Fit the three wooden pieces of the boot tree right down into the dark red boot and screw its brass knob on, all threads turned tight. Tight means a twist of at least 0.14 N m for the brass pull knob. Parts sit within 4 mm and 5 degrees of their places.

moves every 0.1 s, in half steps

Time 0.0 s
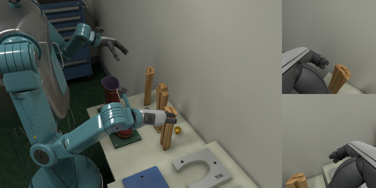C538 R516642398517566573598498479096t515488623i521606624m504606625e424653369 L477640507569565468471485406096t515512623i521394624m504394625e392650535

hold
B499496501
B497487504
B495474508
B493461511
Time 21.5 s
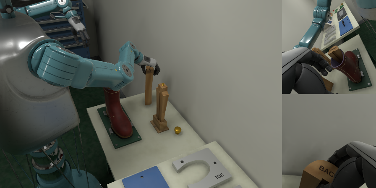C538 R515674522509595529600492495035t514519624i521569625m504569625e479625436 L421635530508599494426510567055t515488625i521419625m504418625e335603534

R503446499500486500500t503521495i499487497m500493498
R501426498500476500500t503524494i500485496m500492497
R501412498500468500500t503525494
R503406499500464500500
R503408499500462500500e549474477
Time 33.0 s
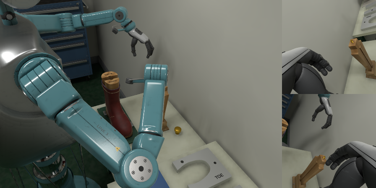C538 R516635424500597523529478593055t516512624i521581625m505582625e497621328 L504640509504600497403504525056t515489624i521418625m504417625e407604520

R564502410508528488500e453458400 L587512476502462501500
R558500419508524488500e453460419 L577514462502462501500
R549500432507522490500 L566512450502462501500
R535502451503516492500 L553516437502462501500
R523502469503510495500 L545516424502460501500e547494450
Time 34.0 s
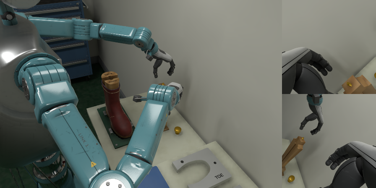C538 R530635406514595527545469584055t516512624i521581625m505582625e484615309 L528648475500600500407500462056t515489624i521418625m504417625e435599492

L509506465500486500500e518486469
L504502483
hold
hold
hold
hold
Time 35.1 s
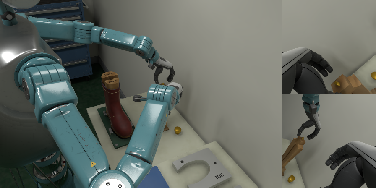C538 R530635406514595527545469584055t516512624i521581625m505582625e484615309 L528657473500600500409500458048t515485625i521422625m504422625e437602487

L497550501t500496500i500505500m500505500
L500540500t500496500i500505500m500505500
L501530498t500496500i500505500m500505500
L500516500t500496500i500505500m500505500
Lt500496500i500505500m500505500
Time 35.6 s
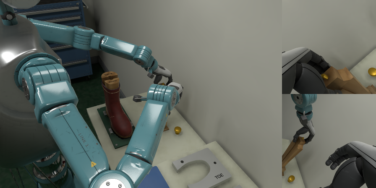C538 R530635406514595527545469584055t516512624i521581625m505582625e484615309 L528666472500600500409500458036t515480625i521429625m504429625e436606484

L499500502t500495500i500505500m500505500
Lt500495500i500505500m500505500
Lt500495500i500505500m500505500
Lt500495499i500502500m500501500
Lt501485496i500508497m500503498
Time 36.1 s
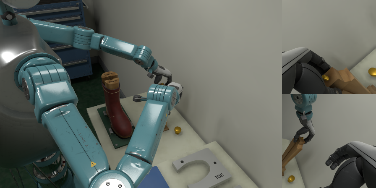C538 R530635406514595527545469584055t516512624i521581625m505582625e484615309 L528666473500600500409500458028t515477625i521434626m504434626e436606484

Lt502475492i499514495m500506497
Lt502474491i499516494m500508496
Lt502474492i499517495m500510497
Li499518494
L500494500
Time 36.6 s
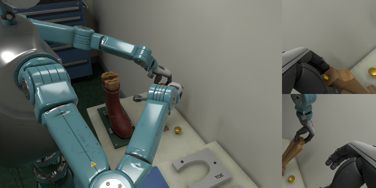C538 R530635406514595527545469584055t516512624i521581625m505582625e484615309 L528666473500600500409500458025t515474624i521434625m504434625e436606484

L500484500
L503470499
L501458498
L500452500
L500450500e504472512
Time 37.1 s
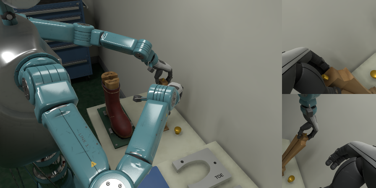C538 R530635406514595527545469584055t516512624i521581625m505582625e484615309 L528658473500600500409500458025t515474624i520434625m504434625e436603487

L500450500e505472511
L500452500e503474509
L500450500499506502500e501468513
L500442500500514500500e501456520
L500426500500522500500e496452524
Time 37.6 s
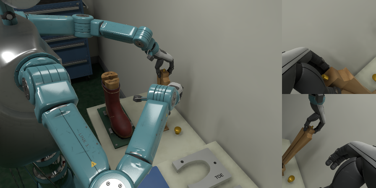C538 R530635406514595527545469584055t516512624i521581625m505582625e484615309 L528644472500600500407500464025t515474624i520434625m504434625e437595490

L500408500500530500500e495442526
L500396500500534500500e495434523
L500392500500536500500e495428516
L498390499499538502500e493430507
L497388501499538502500e497432498
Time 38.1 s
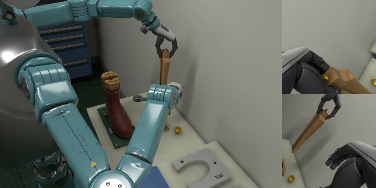C538 R530635406514595527545469584055t516512624i521581625m505582625e484615309 L528617473500600500400500495025t515474624i520434625m504434625e435578495

L497392501500538500500e499438490
L497394501500538500500e500438481
L489404502500538500500e498446482
L476418503500538500500e491464496
L459438511500538500500e484482521
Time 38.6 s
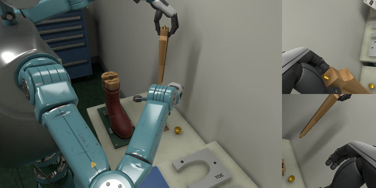C538 R530635406514595527545469584055t516512624i521581625m505582625e484615309 L524593473500600500404500529025t515474624i520434625m504434625e434564492

L443454518500536500500
L425476520500536500500t501474491
L409492522500538500500
L400506525499538502500
L397510526499538502500
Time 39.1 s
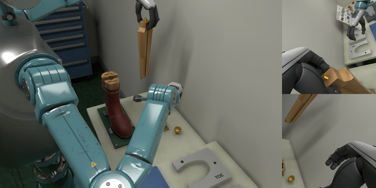C538 R530635406514595527545469584055t516512624i521581625m505582625e484615309 L503589479501600500419501559025t515474624i520434625m504434625e422567510

L395512525499538502500
L395512525501538503500
L394514526501538503500e431526550
L394514526499538502500e430524545
L400512525498534503500
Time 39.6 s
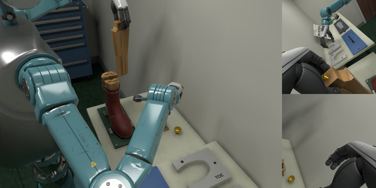C538 R530635406514595527545469584055t516512624i521581625m505582625e484615309 L476592486501600500444501583025t515474624i520434625m504434625e405574525

L412510521501530503500
L432508515501524503500
L456506509501516503500
L475504505499510502500
L489502502499504502500
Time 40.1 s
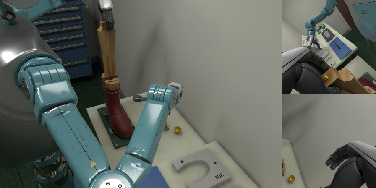C538 R530635406514595527545469584055t516512624i521581625m505582625e484615309 L463594489501600500458501591025t515474624i520434625m504434625e395578529

hold
hold
L501498498
L501500498
L501508498500504500500
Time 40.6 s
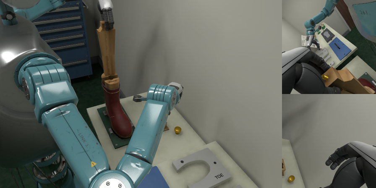C538 R530635406514595527545469584055t516512624i521581625m505582625e484615309 L463594489500600500458500591025t515474624i520434625m504434625e395578529

L503518499500506500500
L501528506497506498500
L498536511495504497500
L499542509493502496500
L502544504495500497500
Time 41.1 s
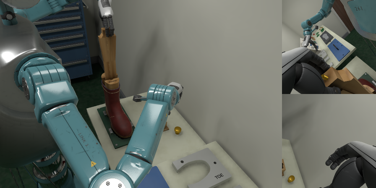C538 R530635406514595527545469584055t516512624i521581625m505582625e484615309 L463603491502600496462505592025t514474624i520434625m504434625e393584530

L503544499
L497544498498500499500e486520503
L494544498e483518503
L493542500e483518503
L497544501e490520501
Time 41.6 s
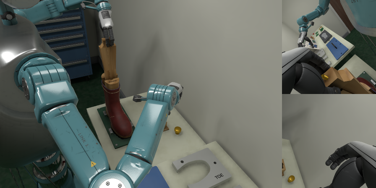C538 R530635406514595527545469584055t516512624i521581625m505582625e484615309 L462615490503600495462506592025t514474624i520434625m504434625e389590531

L503542502e494522498
L503544502e497518498
L503542502
L499542502
L497540501
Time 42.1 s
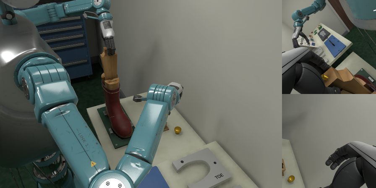C538 R530635406514595527545469584055t516512624i521581625m505582625e484614309 L463627491503600495462506592025t514474624i520434625m504434625e388595531

L496542499
L498542499
L501538498502500501500
L502534497
L502520497
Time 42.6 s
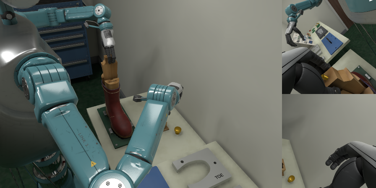C538 R530635406514595527545469584055t516512624i521581625m505582625e484614309 L463637490502600496462505592025t514474624i520434625m504434625e387600530

Lt502475492i500517495m500510496
hold
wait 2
L501512498502500501500
L501530496
L502542494503500502500
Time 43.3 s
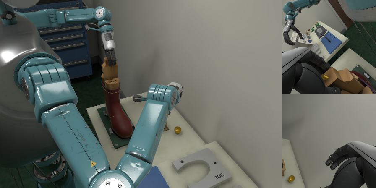C538 R530635406514595527545469584055t516512624i521581625m505582625e484614309 L463640490502600497462504592025t514474624i521434626m503434625e387602529

L502544494
L503544495504500501500e502512497
L503542495504502501500e505510496
L502536497e505510496
L499530497500502500500
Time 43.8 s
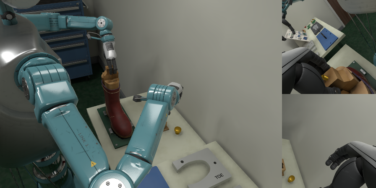C538 R530635406514595527545469584055t516512624i521581625m505582625e484615309 L463652489501600500462501593025t514474624i521435626m503434625e388605528

L498534499500502500500
L501542498
L501546498
L499548497
L497542498t503472491m501507498
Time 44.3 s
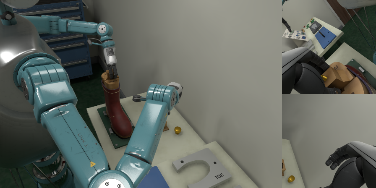C538 R529635406514595527545469584055t516512624i521581625m505582625e484614309 L464659489502600499463501593025t514476624i521437625m504436624e388609527

L496536499
R503502502500500500500 L497520501
L497506501501498503500
L496502499501498503500
hold
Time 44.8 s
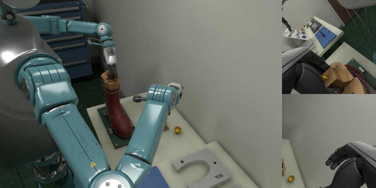C538 R530635406514595527545469584055t516512624i521581625m505582625e484615309 L464658489501600500462501592025t514476624i521436625m504436625e388609527

hold
L498506499t503479494i500512496m500506498
Lt501493499i500504499m500502499
Lt500501500i500499500m500499500
Lt500501500
Lt500501500i500498500m500498500
Lt500502500i500497500m500497500
Lt500505500i500493500m500493500
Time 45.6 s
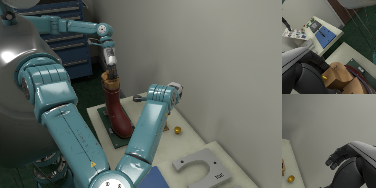C538 R529635406514595527545469584055t516512624i521581625m505582625e484615309 L463659489501600500462500593031t514479625i521434625m504433625e388609527

Lt501510499i500486500m500489500
Li500486500
Lt502507499i500493500
Lt501500500
Lt500497500
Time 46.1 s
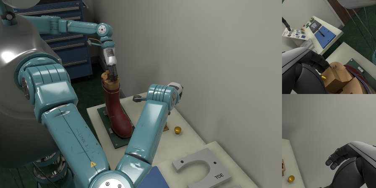C538 R529635406514595527545469584055t516512624i521581625m505582625e484615309 L463659489501600500462500593052t515488624i521420625m504422625e388609527

L500498500t500496501
L500492500
L500482500i500501500
L500466500
L500450500
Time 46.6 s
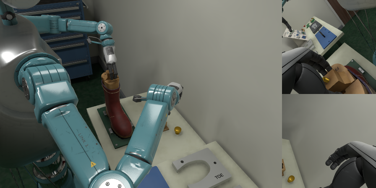C538 R530635406514595527545469584055t516512624i521581625m505582625e484615309 L463655489501600500462500593048t515485625i521421625m504422625e388608527

L500436500
L500428500e505464511
L500432500e503464509
L500442500
L500458500
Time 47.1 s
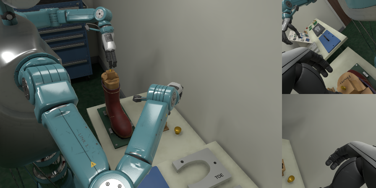C538 R530635406514595527545469584055t516512624i521581625m505582625e484615308 L463639489501600500462500592048t515485625i521421625m504422625e389600529

L500474500
L500488500
hold
hold
hold
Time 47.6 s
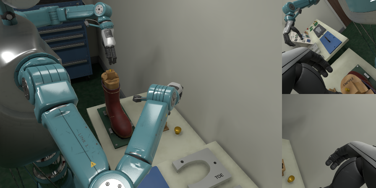C538 R529635406514595527545469584055t516512624i521581625m505582625e484615309 L463635489501600500462500593048t515485625i521421625m504422625e389598530

B501504503
B504514511
B508529523
B512542533
R497498508 B514551540
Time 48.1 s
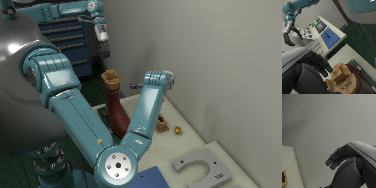C538 R523635430512595528538469587055t516512624i521581625m505582625e485615325 L451635507501600500455500589048t515484625i521421625m504422625e377598540

B514553542
B513550539
B511543533
B509531524
B505515513
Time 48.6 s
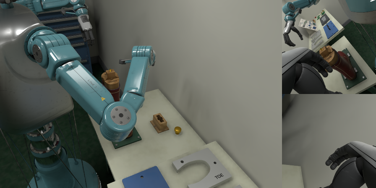C538 R509635468509595529527470591055t516512624i521581625m505582625e484615361 L427635536501600500444501583048t515484625i521421625m504422625e348598560

hold
hold
hold
hold
hold
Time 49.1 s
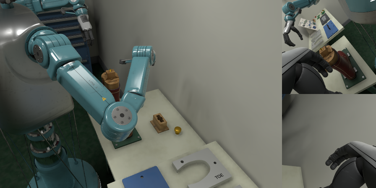C538 R510635467509595530527469591055t516512624i521581625m505582625e485615362 L428635535501600500444500583048t515484625i521421625m504422625e347598560

hold
R501502498t500499500i500501500
R499508494500502500500t500498500i500503500m500502500
R499520487499506502500
R499542476495512504500
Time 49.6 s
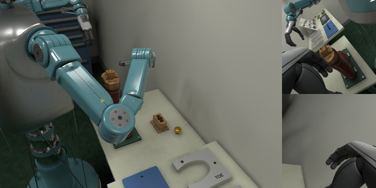C538 R510638465509595529529470591059t515510624i521584625m505584625e483616362 L428635535501600500444500583048t515484625i521421625m504422625e347598560

R500562464494518506500
R503580459494524506500
R511590457491528506500
R522598462490532508500
R533600471490532508500
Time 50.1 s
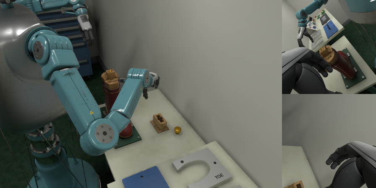C538 R512658456508597521549478584059t515510624i521584625m505584625e470626358 L428635535501600500444500583048t515484625i521421625m504422625e347598560

R546596485490532508500
R557592494489530505500
R566588505491530506500
R571584513491530506500
R573580517491528506500
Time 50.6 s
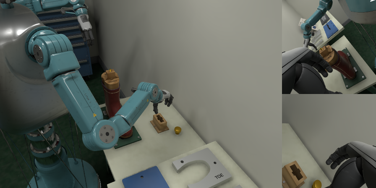C538 R527682454506599511572488568059t515510624i521584625m505584625e468638371 L428635535501600500444500583048t515484625i521421625m504422625e347598560

R573580517491528506500
R576580516491528506500
R576578516492528504500
R569570515492526504500
R556560513493522503500
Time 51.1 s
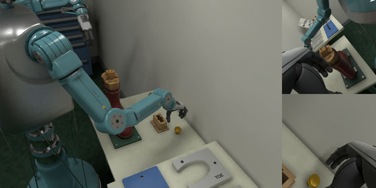C538 R545703458501600502587498549059t515510624i521584625m505584625e473645393 L428635535501600500444500583048t515484625i521421625m504422625e347598560

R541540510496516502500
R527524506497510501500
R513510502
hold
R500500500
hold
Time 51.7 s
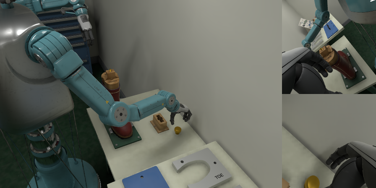C538 R552709459500600500591500542059t515510624i521584625m505584625e476644403 L428635535501600500444500583048t515484625i521421625m504422625e347598560

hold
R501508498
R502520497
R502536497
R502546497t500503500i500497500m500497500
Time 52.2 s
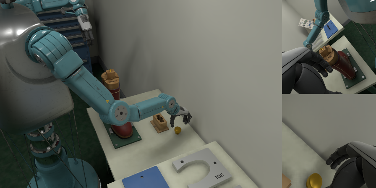C538 R552713459500600500591500542059t515510624i521584625m505584625e476644404 L428635535501600500444500583048t515484625i521421625m504422625e347598560

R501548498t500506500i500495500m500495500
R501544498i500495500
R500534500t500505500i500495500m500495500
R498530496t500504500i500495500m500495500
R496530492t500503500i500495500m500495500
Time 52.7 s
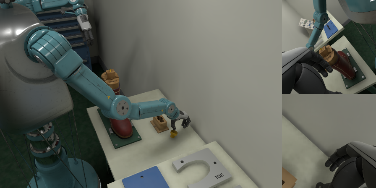C538 R552722459500600500591500542041t516521624i521576625m505576625e477643410 L427635535501600500444500583048t515484625i521421625m504422625e347598560

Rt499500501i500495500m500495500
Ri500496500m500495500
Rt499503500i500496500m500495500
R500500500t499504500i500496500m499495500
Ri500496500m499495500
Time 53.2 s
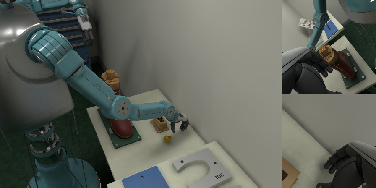C538 R552724458500600500591500542031t515523624i521570625m504569625e477643411 L428635535501600500444500583048t515484625i521421625m504422625e347598560

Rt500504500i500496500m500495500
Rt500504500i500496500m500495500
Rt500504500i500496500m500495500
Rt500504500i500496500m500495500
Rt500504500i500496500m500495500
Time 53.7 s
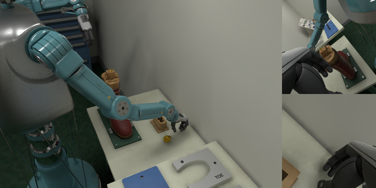C538 R552724458500600500591500542020t515528624i521564625m504562625e477643411 L428635535501600500444500583048t515484625i521421625m504422625e347598560

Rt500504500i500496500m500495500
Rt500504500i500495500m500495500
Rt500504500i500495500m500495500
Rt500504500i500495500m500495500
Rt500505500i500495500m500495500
